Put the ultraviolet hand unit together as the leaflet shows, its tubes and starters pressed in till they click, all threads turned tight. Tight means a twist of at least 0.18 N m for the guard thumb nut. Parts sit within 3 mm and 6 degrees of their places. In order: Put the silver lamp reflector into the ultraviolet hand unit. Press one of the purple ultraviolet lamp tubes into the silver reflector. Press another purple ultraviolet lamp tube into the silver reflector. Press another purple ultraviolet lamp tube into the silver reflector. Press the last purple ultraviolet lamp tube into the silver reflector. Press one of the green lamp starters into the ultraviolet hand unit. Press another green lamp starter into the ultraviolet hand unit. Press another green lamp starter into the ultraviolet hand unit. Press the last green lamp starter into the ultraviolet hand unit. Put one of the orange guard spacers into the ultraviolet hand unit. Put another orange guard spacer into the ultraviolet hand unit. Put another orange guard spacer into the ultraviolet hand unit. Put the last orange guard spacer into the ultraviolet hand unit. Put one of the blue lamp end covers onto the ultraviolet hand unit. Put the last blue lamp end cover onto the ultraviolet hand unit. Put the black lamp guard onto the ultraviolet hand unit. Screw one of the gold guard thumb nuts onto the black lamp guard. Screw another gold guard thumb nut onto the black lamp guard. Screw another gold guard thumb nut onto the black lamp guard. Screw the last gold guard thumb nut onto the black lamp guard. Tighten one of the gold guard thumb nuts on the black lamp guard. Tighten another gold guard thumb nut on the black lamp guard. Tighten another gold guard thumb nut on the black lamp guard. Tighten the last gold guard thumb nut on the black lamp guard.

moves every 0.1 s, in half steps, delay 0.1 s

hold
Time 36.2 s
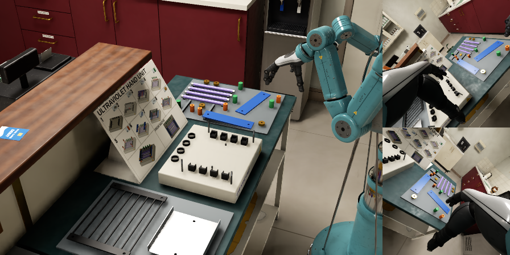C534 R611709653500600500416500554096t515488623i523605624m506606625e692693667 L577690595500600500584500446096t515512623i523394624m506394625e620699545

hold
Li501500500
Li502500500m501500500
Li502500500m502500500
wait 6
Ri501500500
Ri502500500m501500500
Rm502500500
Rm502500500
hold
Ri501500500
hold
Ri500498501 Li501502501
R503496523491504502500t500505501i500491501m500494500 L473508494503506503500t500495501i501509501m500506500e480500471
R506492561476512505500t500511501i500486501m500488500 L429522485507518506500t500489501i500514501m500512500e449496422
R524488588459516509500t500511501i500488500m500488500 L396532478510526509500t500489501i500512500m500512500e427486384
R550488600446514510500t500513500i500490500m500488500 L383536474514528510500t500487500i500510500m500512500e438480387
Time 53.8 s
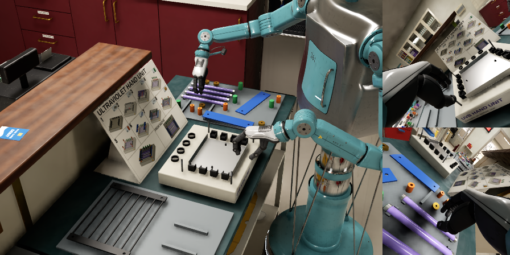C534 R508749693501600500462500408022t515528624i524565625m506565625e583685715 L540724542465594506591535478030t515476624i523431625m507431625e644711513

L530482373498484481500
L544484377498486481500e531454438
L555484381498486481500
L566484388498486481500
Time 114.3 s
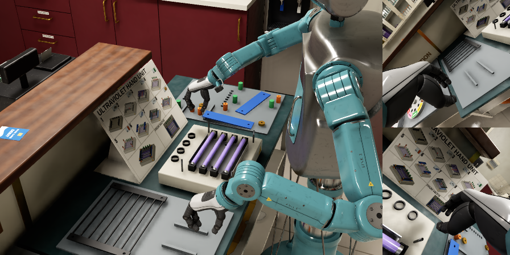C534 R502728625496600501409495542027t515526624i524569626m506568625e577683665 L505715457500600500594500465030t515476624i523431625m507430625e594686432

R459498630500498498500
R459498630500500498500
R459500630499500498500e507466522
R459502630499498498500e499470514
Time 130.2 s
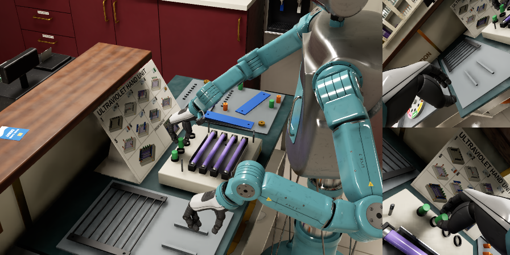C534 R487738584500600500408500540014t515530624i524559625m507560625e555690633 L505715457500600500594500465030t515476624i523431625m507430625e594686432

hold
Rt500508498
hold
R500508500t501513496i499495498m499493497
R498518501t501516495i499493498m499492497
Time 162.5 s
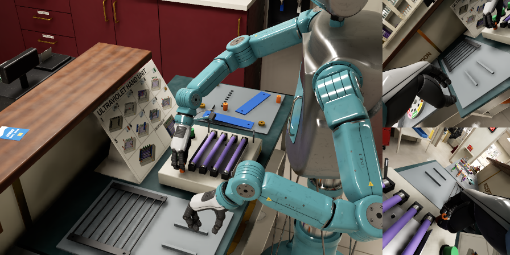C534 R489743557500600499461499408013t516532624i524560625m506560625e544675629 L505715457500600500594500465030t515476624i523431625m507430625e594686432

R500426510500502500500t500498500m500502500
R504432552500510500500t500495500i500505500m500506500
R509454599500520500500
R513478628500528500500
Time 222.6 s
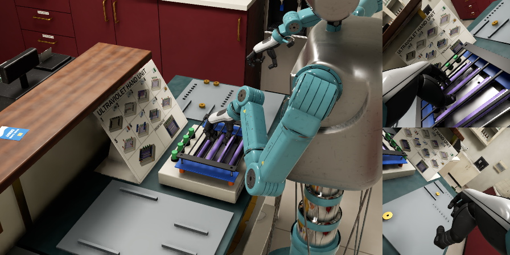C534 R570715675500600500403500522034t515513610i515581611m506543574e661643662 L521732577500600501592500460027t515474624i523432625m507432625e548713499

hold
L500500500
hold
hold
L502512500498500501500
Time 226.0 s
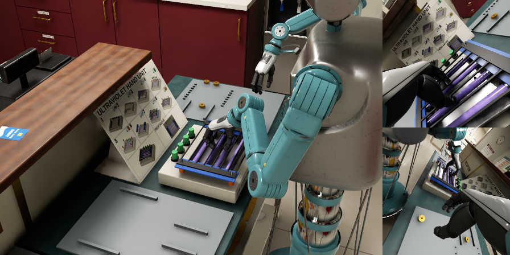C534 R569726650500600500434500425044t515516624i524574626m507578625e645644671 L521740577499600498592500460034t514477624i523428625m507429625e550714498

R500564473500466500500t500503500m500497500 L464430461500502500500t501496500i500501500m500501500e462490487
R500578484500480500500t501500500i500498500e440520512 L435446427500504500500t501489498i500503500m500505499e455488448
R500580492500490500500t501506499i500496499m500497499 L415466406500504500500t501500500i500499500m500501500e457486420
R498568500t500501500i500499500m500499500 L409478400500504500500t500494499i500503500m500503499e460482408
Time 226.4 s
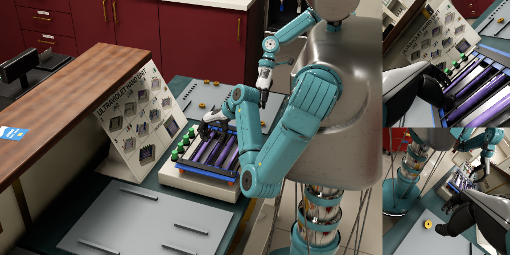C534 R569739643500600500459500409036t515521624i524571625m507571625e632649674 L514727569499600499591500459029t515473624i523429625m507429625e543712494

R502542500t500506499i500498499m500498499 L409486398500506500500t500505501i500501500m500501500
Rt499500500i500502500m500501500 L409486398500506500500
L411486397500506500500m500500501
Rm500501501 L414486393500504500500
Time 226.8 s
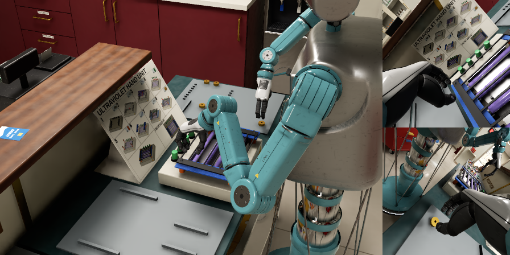C534 R569749643500600500460500408029t515525624i524569625m507570624e626652675 L495723548500600499589500455027t515473624i523431625m507431625e536707474

L421486391500504500500
L428486386500506500500
L440486379500506500500
L454486372500506500500
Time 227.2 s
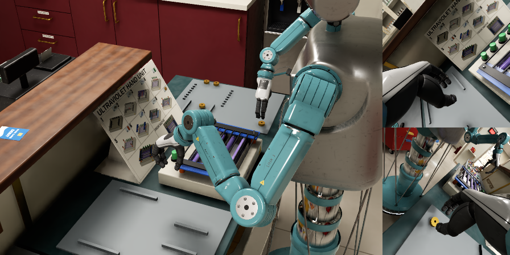C534 R569749643500600500460500408032t515523624i524571625m507571625e626652675 L479720525500600499587500452029t515475624i523431625m507431625e534698454

L478488367
L501488367500504500500
L525488370500504500500e583442417
L538486375500504500500e598466441
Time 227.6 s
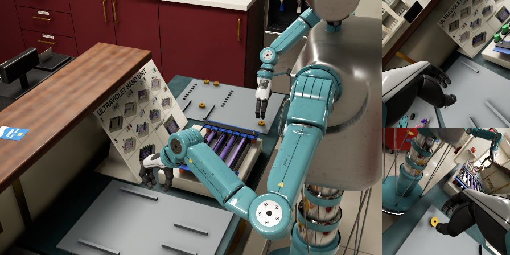C534 R569749643500600500460500408032t515523624i524571625m507571625e626652675 L474718497500600500586500448029t515475624i523431625m507431625e543684433

L541490388500504500500
L534494407
L519498445
L507502479
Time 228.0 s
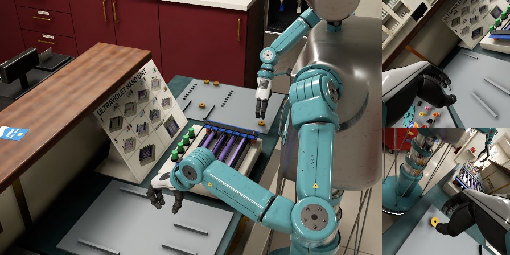C534 R569749643500600500460500408032t515523624i524571625m507571625e626652675 L481715475499600501584501446029t515475624i523431625m507431625e562680425

hold
hold
hold
R500526500
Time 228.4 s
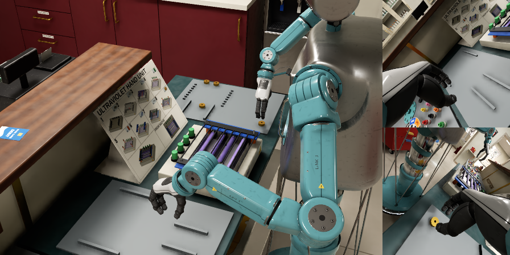C534 R569749643500600500460500408032t515523624i524571625m507571625e626652675 L482715472500600500584501446030t515475624i523431625m507431625e564680425

R500550502
R500556500 L500500500
R498544500t500502500i500499500m500497500
R500526500t500504500i500496500m500495500
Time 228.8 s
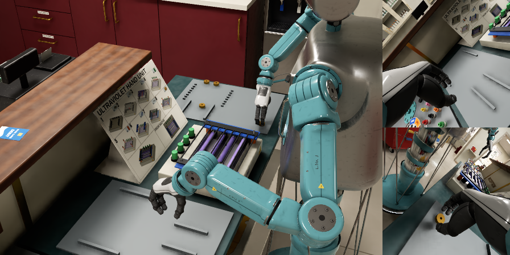C534 R569758643500600500460500408032t515523624i524571625m507571625e622656674 L482715472500600500584500446030t515475624i523431625m507431625e564680425

Rm500495500
Rt500504500i500496500m500495500
Rt500503500i500496500m500496500
Rt500503501
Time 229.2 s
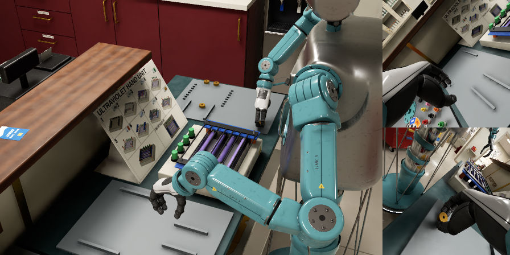C534 R569760643500600500460500408023t515528624i524566625m507565626e620658674 L482715472500600500584500446030t515475624i523431625m507431625e564680425

Rt500501500i500501500
Rt501507498i499499499m500496498
Rt501513496i499496499m499493497
Rt501514496i499494499m499492497
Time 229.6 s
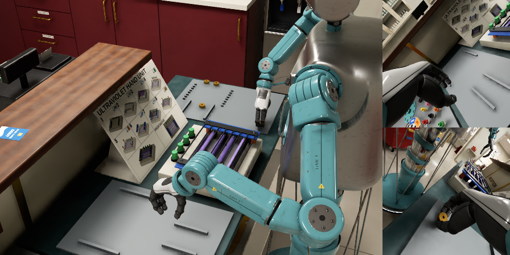C534 R569760643500600500460500408020t516529624i523565625m507564626e620658674 L482715472500600500584500446030t515475624i523431625m507431625e564680425

R500498500t500514496i500494499m499491497
R500482500t500511497i500495499m500492497
R500460500t500509498i500497499m500493498
R500428500
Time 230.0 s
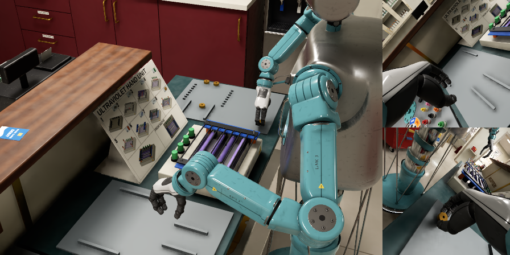C534 R569757643500600500460500408019t516530624i524564625m506564626e621657674 L482715472500600500584500446030t515475624i523431625m507431625e564680425

R499402498
R488386489t500511497i499496499m500493497
R475386474t500512497
R451414447t500513496m500492497e483482504
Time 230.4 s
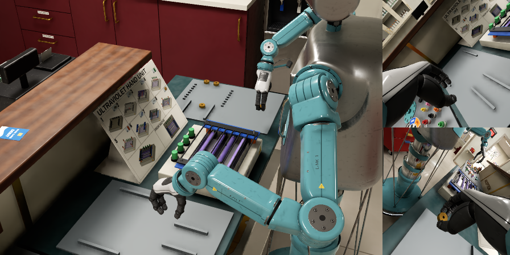C534 R567737642500600500460500408019t516529624i524564625m506563626e630649674 L482715472500600500584500446030t515475624i523431625m507431625e564680425

R428450423e432490511
R413478409e395496510
R411494405
R412500403
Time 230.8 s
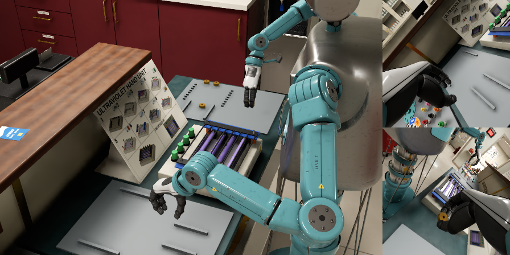C534 R552727626500600501460501408019t516530624i524564625m507564626e619646676 L482715472500600500584500446030t515475624i523431625m507431625e564680425

R410500403
R410500403e371502465
R410500403e373500454
R410500403e380504443
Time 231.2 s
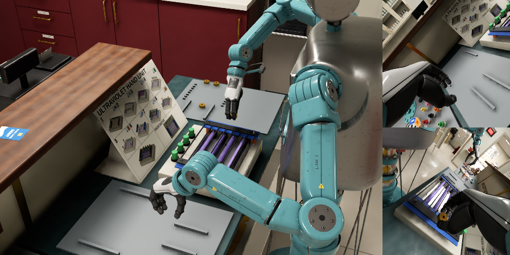C534 R534727605501600500460501408019t516530624i524564625m507564626e593647671 L482715472500600500584500446030t515475624i523431625m507431625e564680425

R410500403t499512497e390508435
R410500405e397508424
R410500405
R410498405500500502500
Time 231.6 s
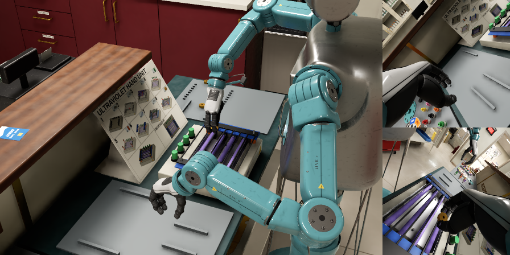C534 R515727585500600500460501408019t515530624i524564625m507564626e569648657 L482715472500600500584500446030t515475624i523431625m507431625e564680425

R410500405
R410500405t500511497m499493497e432524396
R414504410e443524392
R434516433i500497499e463530411
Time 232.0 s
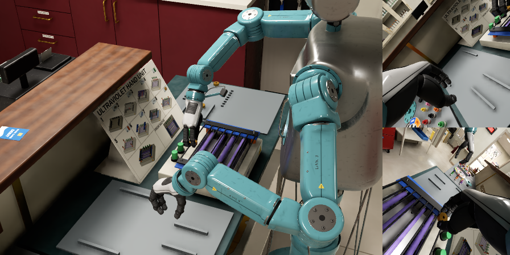C534 R496727565500600500460500408019t515529624i524564625m506564626e553653637 L482715472500600500584500446030t515475624i523431625m507431625e564680425

R458528459m500493497e482532436
R481522483
hold
R500502502
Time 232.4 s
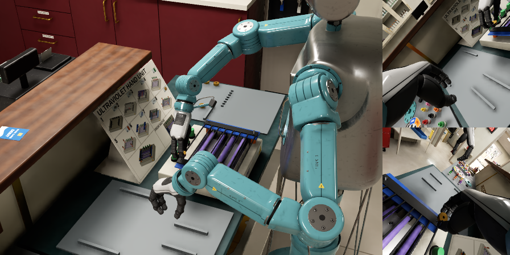C534 R489731557500600500460500408019t515529624i524563625m506564626e548659623 L482715472500600500584500446030t515475624i523431625m507431625e564680425

R500502502
hold
Rt501512497i499496499m500492497
hold
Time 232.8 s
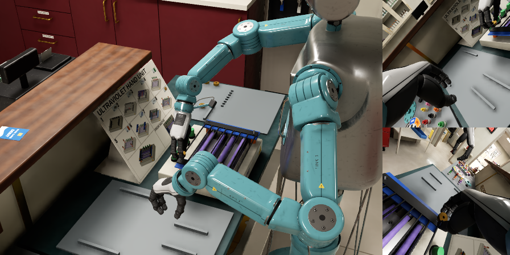C534 R489731557500600500460500408019t515530624i524563625m506564626e548659623 L482715472500600500584500446030t515475624i523431625m507431625e564680425

hold
R500510502
R498522501
R498524500
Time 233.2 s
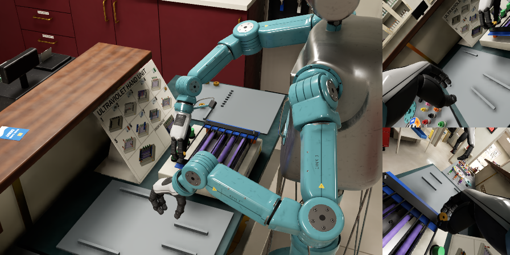C534 R489733557500600500460500408019t515530624i524563625m507564626e548659623 L482715472500600500584500446030t515475624i523431625m507431625e564680425

R498518500t500508498i499498500m500494498
R500510500
hold
Rt500508498i500498499
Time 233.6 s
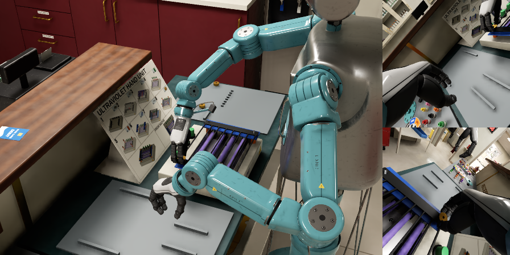C534 R489736557500600500460500408019t515529624i523564625m507564626e548662621 L482715472500600500584500446030t515475624i523431625m507431625e564680425

Rt500507498m499494498
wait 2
R500500500t500508498
R500502500500502500500t500510497i499497499m500493497
R500502500500514500500t500511497
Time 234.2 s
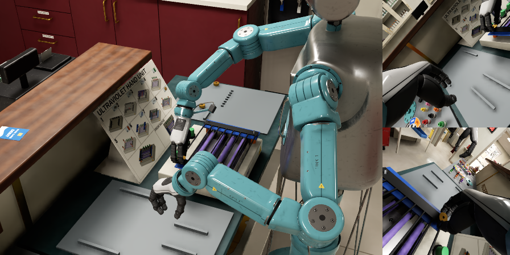C534 R489736557500600500460500408020t515529624i524564625m506564626e548663621 L482715472500600500584500446030t515475624i523431625m507431625e564680425

R500502500500528500500
R500502502500540500500
R500502502500546500500t500512497i500497499e491460504
R502502500500550498500i500496499m500493497e495478503
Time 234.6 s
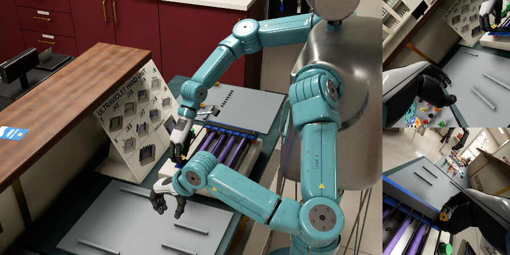C534 R489736557500600500441500419019t515529624i523564624m506563626e547658623 L482715472500600500584500446030t515475624i523431625m507431625e564680425

R502502500500552498500t500514496i499495499m500492497e504510509
R500502500498554500500t501514496m500491496e512534511
R500502500500554500500
R500502502500552500500t502514496
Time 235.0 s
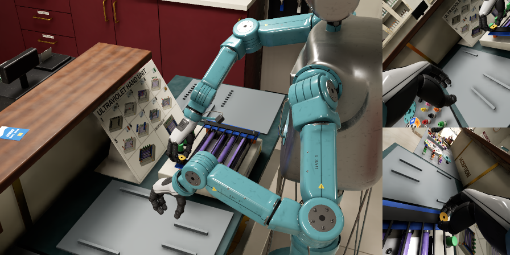C534 R489736557500600500416500445019t514530624i523563625m507564625e548658624 L482715472500600500584500446030t515475624i523431625m507431625e564680425

R500502502500544500500
R500500502500532500500t501508498i500497499m500494498
R500500500500518500500t500501500i500499500m500499500
R500500500500510500500t500499500i500501500m500501500
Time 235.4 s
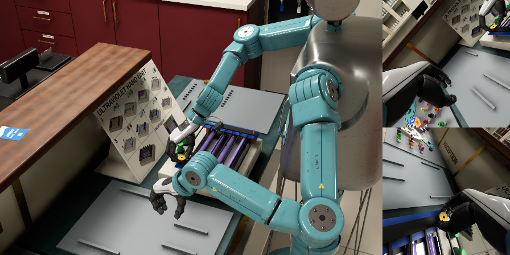C534 R489736557500600500404500470019t514530624i524564625m507564625e549663623 L482715472500600500584500446030t515475624i523431625m507431625e564680425

Rt500499500i500502500m500502500
R501490504500504500500t500499500i500503500m500502500
R503460513500504500500t500498500i500503500m500502500
R510444535500510500500t500497500i499502500m500502500
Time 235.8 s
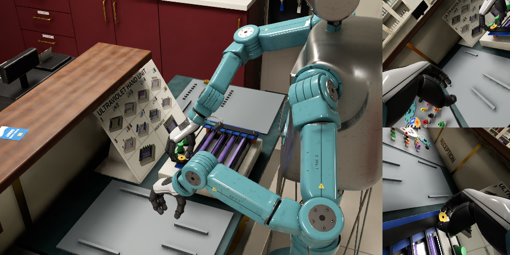C534 R489735557500600500403500474024t514528624i524567625m507567626e549664623 L482715472500600500584500446030t515475624i523431625m507431625e564680425

R525458578500522500500m500503500e521470569
R537484614500534500500t501498500i500501500e539482587
R543496629500538500500e552492592
R543500629500538498500e558498586
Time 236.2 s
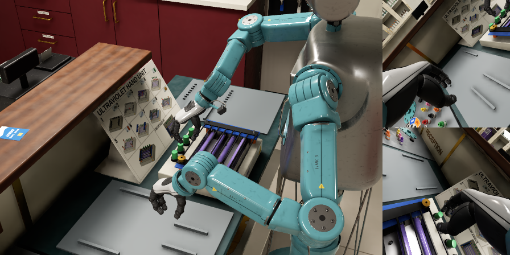C534 R494727575499600500400499492029t514525624i523568625m507570626e553658636 L482715472500600500584500446030t515475624i523431625m507431625e564680425

R543502629500538498500e563496581
R541502629500538498500e567494573
R541500629500538500500e570492568
R541500629500538500500e574490563
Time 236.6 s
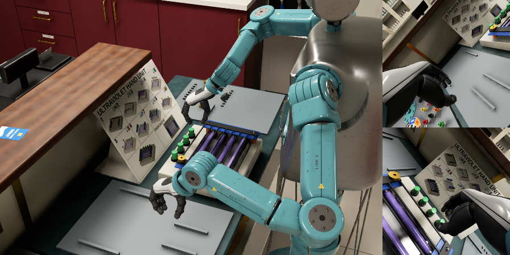C534 R503727602500600500402500520029t515525624i524569625m507570626e566657653 L482715472500600500584500446030t515475624i523431625m507431625e564680425

R541500629500538498500e575490555
R541500629500536498500e575488547
R542502627500538500500e575488540
R541502629502538500500e574488536
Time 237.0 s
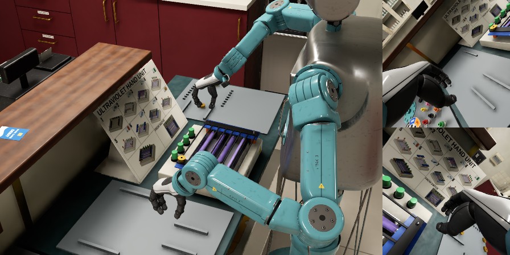C534 R512727629500600499411500545029t515525624i524569625m507570626e582655666 L482715472500600500584500446030t515475624i523431625m507431625e564680425

R541500629502538499500e569488529
R541500629500538498500e566488524
R541498629500538500500e561488519
R542500627500538500500e556492513
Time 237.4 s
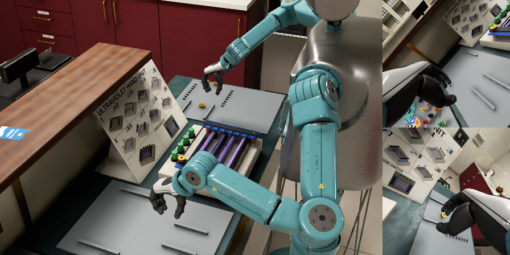C534 R520728656500600499427500568029t515525624i524569625m507570626e597653672 L482715472500600500584500446030t515475624i523431625m507431625e564680425

R540500627502536500500e547492509
R534500607502530500500e534492506
R521500560502518500500
hold
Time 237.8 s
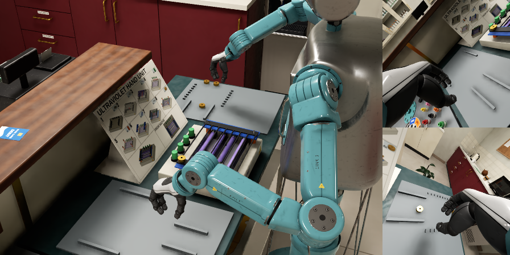C534 R528727680500600500445500583029t515525624i524569625m507570626e608651674 L482715472500600500584500446030t515475624i523431625m507431625e564680425

hold
hold
hold
hold
hold
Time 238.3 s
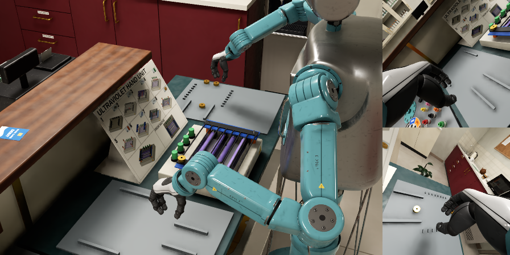C534 R528727681499600500445499584029t515525624i524569625m507570626e608651675 L482715472500600500584500446030t515475624i523431625m507431625e564680425

R499500498
hold
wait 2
B499498503
B495490512
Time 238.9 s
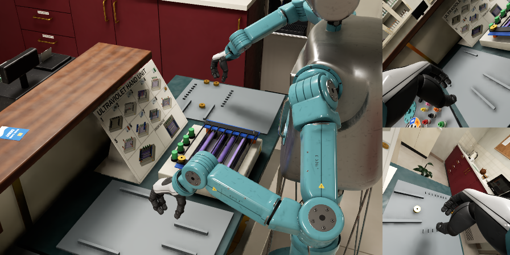C534 R528727681499600500445499584029t515525624i524569625m507570626e608651674 L482715472500600500584500446030t515475624i523431625m507431625e564680425

B490478527
B485465543
B481455556
B478449564
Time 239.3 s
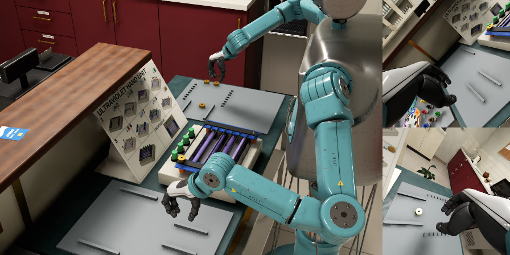C534 R524727680500600501439499579029t515525624i524569625m507570626e605651681 L494715469500600500588500453030t515475624i523431625m507431625e580680428

B477446567
B478446566
B479449562
B482457554
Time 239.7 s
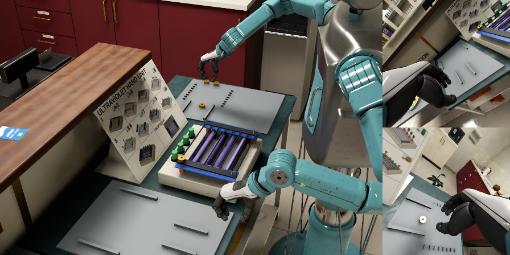C534 R515727680499600500425499566029t515525624i524569625m507570626e594651696 L528715467499600500596501471030t515475624i523431625m507431625e620680444

B486467542
B491479526
B496492510
hold
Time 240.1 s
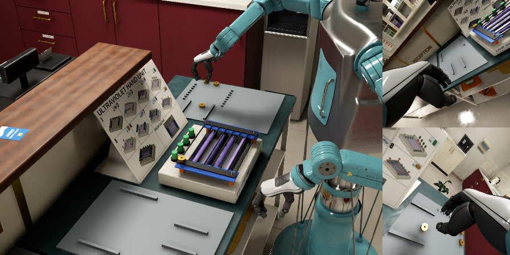C534 R509727679499600500417499555029t515525624i524569625m507570626e585651705 L550715469499600500599501484030t515475624i523431625m507431625e644680458

R499500498500500498500
hold
hold
hold
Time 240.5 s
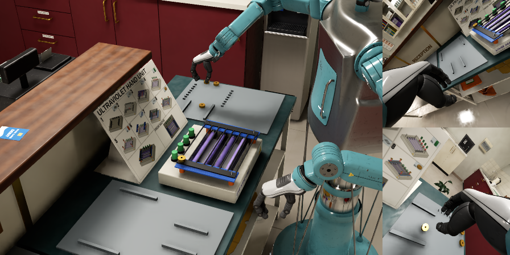C534 R509727678500600500416500555029t515525624i524569625m507570626e585651705 L550715468500600500599500484030t515475624i523431625m507431625e644680458

hold
hold
hold
R501514506500482500500t500498500i500502500m499501499
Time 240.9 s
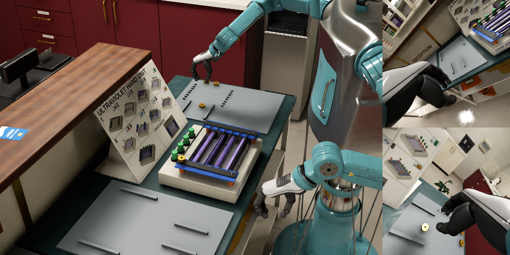C534 R509727678500600500416500555029t515525624i524569625m507570626e585651705 L550715469500600500599500484030t515475624i523431625m507431625e644680458

R502532511500468500500
R502560511500472500500
R501580506
R500586502500496502500
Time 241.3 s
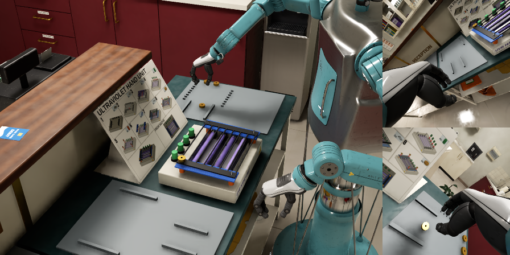C534 R509734680500600500409500541032t515523624i524570625m506571625e587653706 L550715469500600500599500484030t515475624i523431625m507431625e644680458

R500574498
R500544498
R500514500500500500500
hold
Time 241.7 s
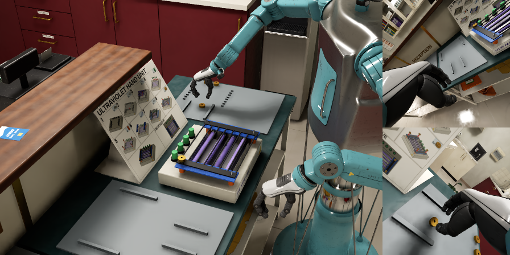C534 R509749680500600500408500540032t515523624i524570625m506571625e584660702 L550715469500600500599500484030t515475624i523431625m507431625e644680458

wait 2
R500500500
R500504500
R500526500e490508491
R500548500e483518484
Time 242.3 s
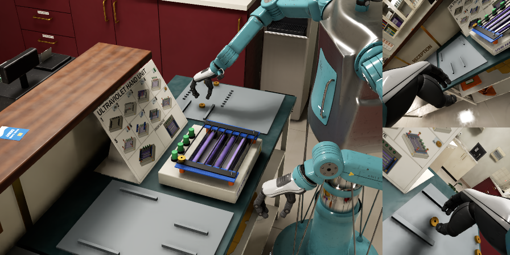C534 R509749680500600500408500540032t515523624i524570625m506571625e584660702 L550715469500600500599500484030t515475624i523431625m507431625e644680458

R498554500
R500544500t500503500i500499500m500498500
R500526498t500505500i500497500m500496500
hold
